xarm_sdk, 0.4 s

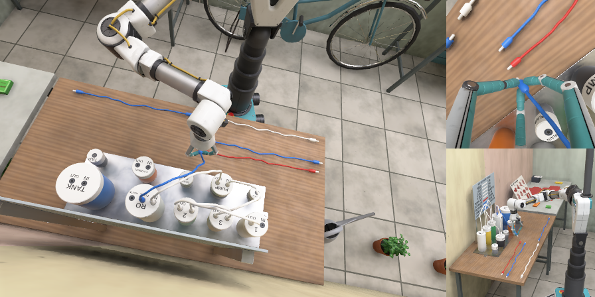R 486 -296 83, -11 0 -99, 99 -1 -11, 9, tips 0 -9 198, 11 6 199, -10 6 199. Base. Camera 808 -358 909, -36 17 -92, 13 98 13
arm.set_servo_cartesian([485.8, -296.4, 83.0, -173.9, 0.1, 89.5])
arm.set_gripper_position(45)
arm.move_thumb(0.0, -8.7, 197.9)
arm.move_index(10.8, 5.9, 198.6)
arm.move_middle(-10.4, 5.9, 198.9)
base.move(0.0, 0.0, 0.0)

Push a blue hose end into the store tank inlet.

arm.set_servo_cartesian([503.5, -379.0, 148.8, -182.4, -0.2, 86.1])
arm.set_gripper_position(33)
arm.move_thumb(0.0, 4.7, 193.1)
arm.move_index(-12.2, -3.1, 188.6)
arm.move_middle(11.0, -5.2, 189.4)
base.move(0.1, -0.1, 0.0)
